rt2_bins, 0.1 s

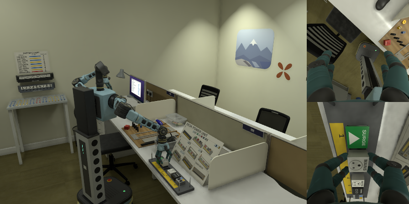R 106 -665 811, -5 -13 -99, 94 -34 0, 38, tips 19 -26 130, 19 28 131, -19 28 131, -19 -27 131. L 309 321 1127, 0 1 -100, 34 -94 -1, 112, tips 19 66 131, 19 -66 131, -19 -66 131, -19 66 131. Base. Camera -957 -1637 1672, 68 68 -28, 70 -71 -2

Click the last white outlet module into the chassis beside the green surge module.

0 128 128 126 128 127 128 201 128 128 128 128 128 128 128 128 128 128 128 128 128 128 128 128 128 128 0 128 128 128 128 128 128 128 128 128 128 128 128 128 128 128
